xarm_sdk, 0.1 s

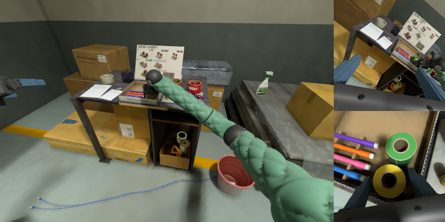R 943 -20 45, 58 10 -81, 18 -98 0, 72. L 603 386 288, 90 -21 -38, -8 -94 33, 110. Base. Camera 148 -10 486, 80 -12 -59, -14 -99 0
right.set_servo_cartesian([942.9, -19.7, 45.5, 179.9, -35.8, 10.2])
right.set_gripper_position(556)
left.set_servo_cartesian([602.7, 386.0, 287.9, 139.1, -60.1, 31.9])
left.set_gripper_position(850)
base.move(0.0, 0.0, 0.0)

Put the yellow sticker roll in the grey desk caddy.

right.set_servo_cartesian([942.7, -19.5, 42.2, 179.9, -35.8, 10.2])
left.set_servo_cartesian([602.6, 386.0, 287.9, 139.2, -60.1, 31.8])
